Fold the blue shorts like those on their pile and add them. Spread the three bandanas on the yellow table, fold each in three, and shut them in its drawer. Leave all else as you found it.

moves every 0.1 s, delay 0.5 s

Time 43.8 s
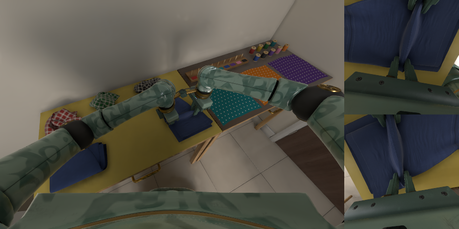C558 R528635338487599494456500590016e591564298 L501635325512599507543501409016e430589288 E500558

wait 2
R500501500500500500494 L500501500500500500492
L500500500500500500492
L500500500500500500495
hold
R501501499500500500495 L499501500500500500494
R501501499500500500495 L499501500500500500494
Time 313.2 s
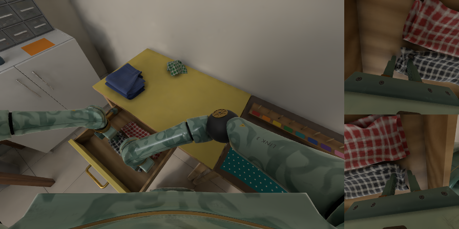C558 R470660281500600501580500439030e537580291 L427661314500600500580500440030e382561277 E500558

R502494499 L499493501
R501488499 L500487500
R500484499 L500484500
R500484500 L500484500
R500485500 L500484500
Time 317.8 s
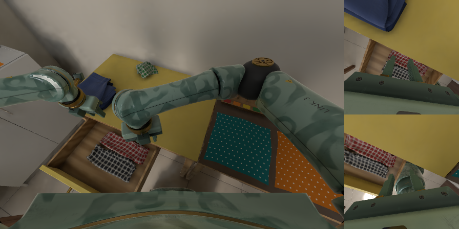C558 R479615293500600500597500525040e547552308 L426615321503598517599500483033e369541263 E500558

B500500440
B500500450
B500500461
B500500473
B500500485
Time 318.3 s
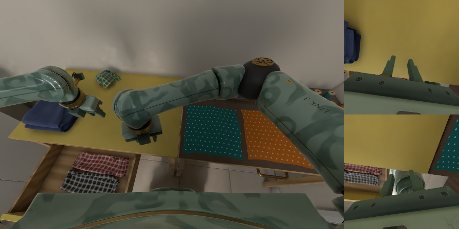C558 R479615293500600500597500525040e547552308 L426615321503598517599500483033e369541263 E500558

hold
hold
hold
hold
hold
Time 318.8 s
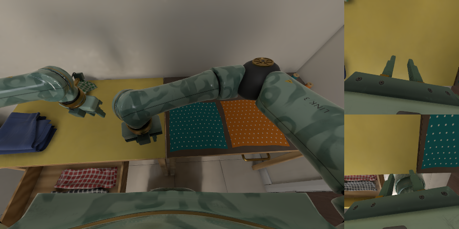C558 R479615293500600500597500525040e550552306 L426615321503598517599500483033e370541266 E500558

L496500506501500500500
L491501512502499500500
L488503518503499500500
L485503522503499500497
L483503527503499499497
L480503530504499499500
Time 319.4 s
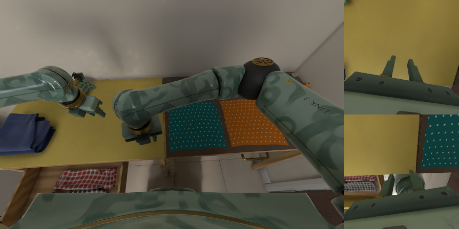C558 R479615293500600500597500525040e550552307 L426615321503598517599500483033e370541266 E500558

L478504533505499500500
L476505535506498500500
L476505537506498499500
L475505538506499499500
L475505537506499500500
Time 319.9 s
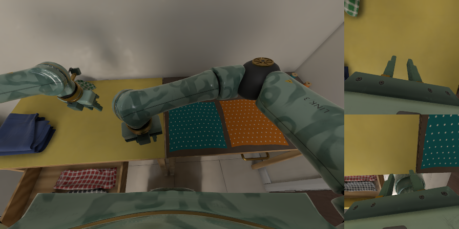C558 R479615293500600500597500525040e550552307 L419616332503598522599500484030e371542267 E500558

L476504536506498500500
L478504534505498500500
L479503532505498500500e512504516
L481503528505499500500
L484502525504499500500
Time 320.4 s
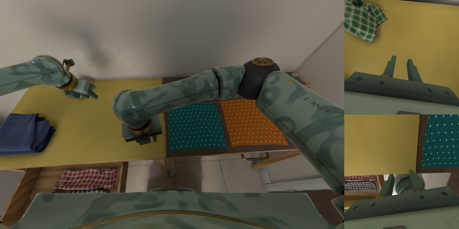C558 R479615293500600500597500525040e550552307 L407619351504595530599500487030e374545272 E500558

L487502520503499500500
L490502515503499500500
L494500508
L498499503
hold
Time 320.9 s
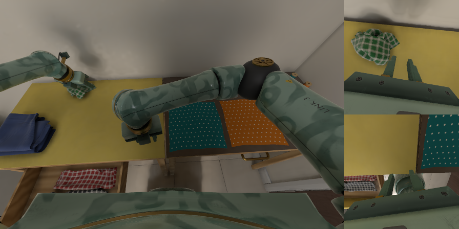C558 R479615293500600500597500525040e550552306 L395622369504592539599500489030e380548280 E500558

hold
L501502501
L501505504500500501497
L501508507
L501510508500500502500
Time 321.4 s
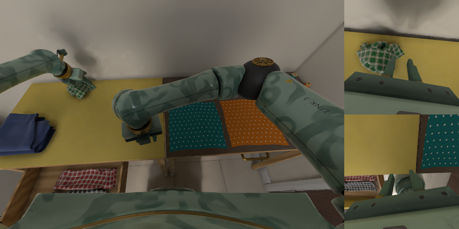C558 R479615293500600500597500525040e550552307 L391623376504591542600500491030e384550284 E500558

L501511508
L501511508501500502500
L500512508
L499512507500500501497
L498509505
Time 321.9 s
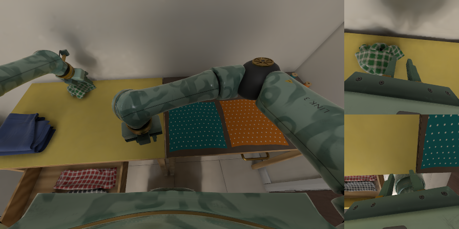C558 R479615293500600500597500525040e550552307 L391624377503591542600501491027e386552286 E500558

L498507502
L499504501
hold
L501499500
hold
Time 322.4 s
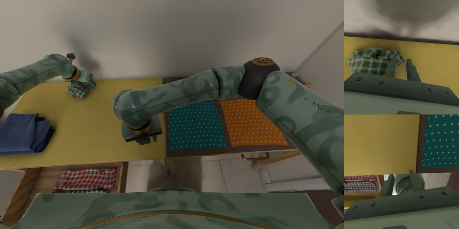C558 R479615293500600500597500525040e550552307 L391632382501591542599503490024e394556291 E500558

L500499500
L498501501
L498504502
L498504502
L499503500
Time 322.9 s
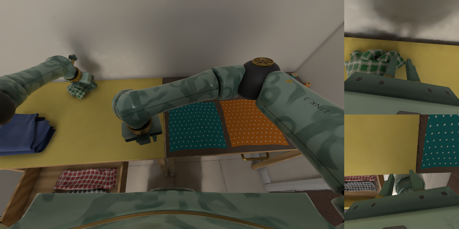C558 R479615293500600500597500525040e550552306 L391634383501591542599504490024e396558292 E500558

L500502499
L500502499
hold
L500502499500500500500
hold
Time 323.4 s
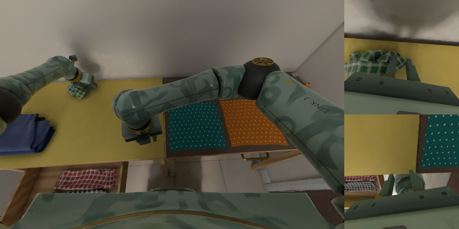C558 R479615293500600500597500525040e550552306 L390635384501591542599504490024e399559293 E500558

hold
L500502500500500500497
L499502500500500500494
hold
L498502499499500501497
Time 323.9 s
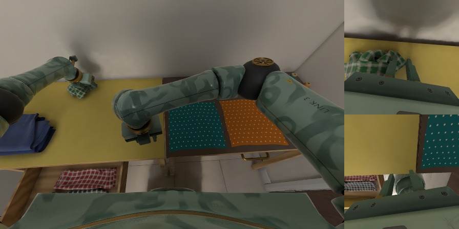C558 R479615293500600500597500525040e550552307 L390636384501590543599504491024e399560293 E500558

L497502499
hold
L498502499500500500500
L498502499500500500496
L497502499
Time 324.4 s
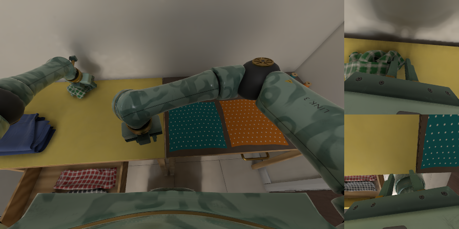C558 R479615293500600500597500525040e550552307 L390636384501590543600503491018e399560294 E500558

L497502499500500501497
hold
L498502499
L497502499
L497502499499500500497
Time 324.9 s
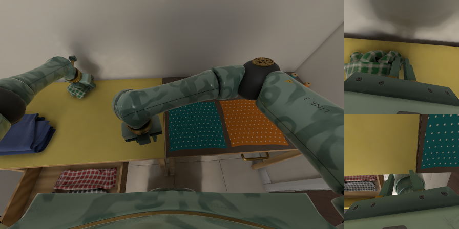C558 R479615293500600500597500525040e550552307 L389636384501590543600503491011e400560294 E500558

hold
L498502499500500500506
hold
L499502499500500500495
hold
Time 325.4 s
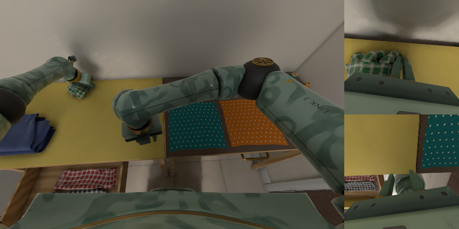C558 R479615293500600500597500525040e550552307 L388636384501590543599504491007e400560294 E500558

hold
hold
hold
hold
hold
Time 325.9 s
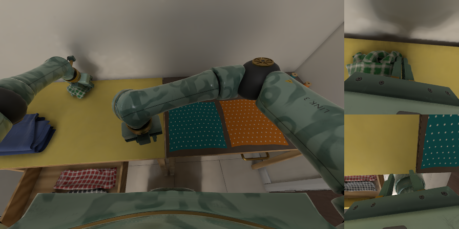C558 R479615293500600500597500525040e550552307 L388636384501590543599503491004e400560294 E500558

hold
R501499502501499501500 L502497498499501500500
R502498503502498503500 L504492495499502500500
R503497504503497504500 L506486493500502499500
R504497505504496504500 L508483492500503498500
R504497505505495505500 L509482491500504498500
R504497507505495505500 L510481491500504499500e482485489
R504496507505495506500 L511479490500505499500
R505496507506495507500 L512476489500506498500
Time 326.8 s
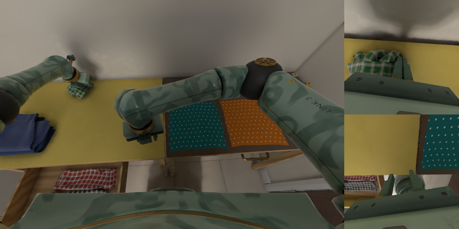C558 R480614294497600502596503527040e551552306 L389634383502591542599503489001e398559292 E500558

R506496508507494507500 L513475488500508498500
R506495509507494507500 L514473488500509499500
R506494509507493508500 L516472487500510500500
R507494509508493508500 L517470487501511500500
R508494509508493508500 L518468486501511499500
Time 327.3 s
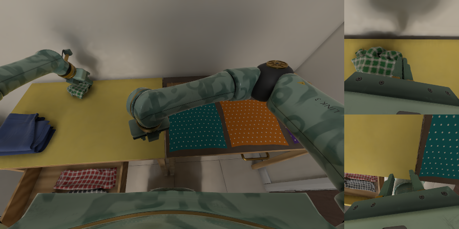C558 R482613298486599510593509536040e559554307 L394624378507590542598501481001e387552286 E500558

R507494509508492509500 L518468485501512499500
R507493510508492510500 L520467485501512499500
R508493509509492510500 L521466486500512499500
R508492509509491510500 L522466485500513499500e495485494
R508492509509491510500 L523466485501513499500
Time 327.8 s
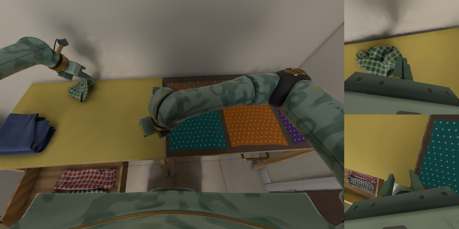C558 R485610302471593521586516549040e571558305 L402609371515590541594500465001e379546279 E500558

R509493509510492510500 L523466485501513500500
R509492509510493510500 L525467485501513499500
R509492509510493511500 L526468485501514499500
R509492508510494511500 L526469485501514499500
R509491508511495511500 L527469486500515498500
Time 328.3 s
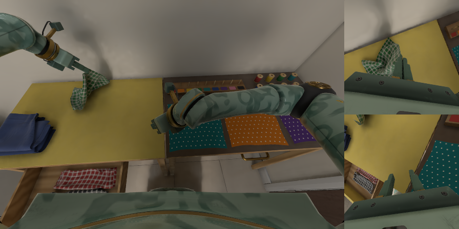C558 R489606308451582528573522564040e586564300 L412591363525589538584500445001e375540274 E500558

R509491508511495511500 L528471486500515498500
R509491508510494511500 L529471486501515497500
R509491507510494511500 L530473486501515497500
R509492506510495511500 L529473487501514498500
R509492505510495510500 L529475487501513498500
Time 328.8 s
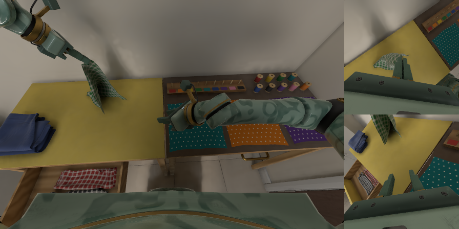C558 R494602312433565535560521577040e602567290 L426574355535588533568500426001e374534273 E500558

R509492505509495510500 L529476488501513498500
R509492505509495510500 L528478488500513498500
R508492504509496509500 L527479489500512498500
R508492504508496508500 L526480490501511498500e509489509
R507493503507496508500 L524481490501511498500
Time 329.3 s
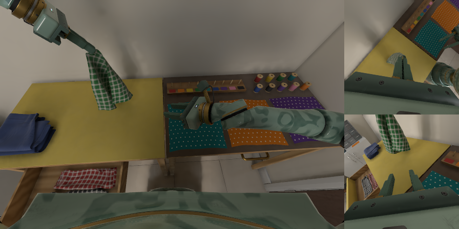C558 R498598316418543538548516586040e613569280 L441560348546586523546499411001e376530276 E500558

R507493503507496508500 L523483491501510498500
R506494503506497507500 L522486492501509499500
R506495503506497506500 L520487493500508499500
R506495502505497506500 L518487493500508499500
R505495501505497505500 L516489494501507499500
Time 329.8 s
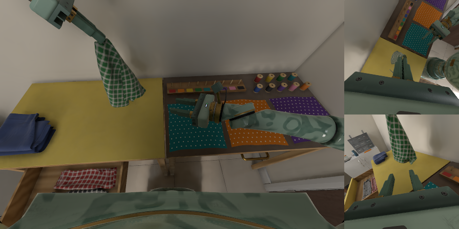C558 R503594319410524536539509592040e618568273 L455548342553584513525499403001e381526282 E500558

R504496501504498504500 L515491494501506499500
R504497501503498503500 L512492495500505499500
R502498500502499502500 L507495497
hold
hold
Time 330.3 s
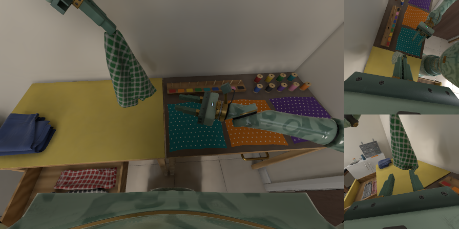C558 R506591321406509532532503595040e620568270 L466541338556583505509500400001e387522287 E500558

hold
hold
B500500505
B500500518
B500500536
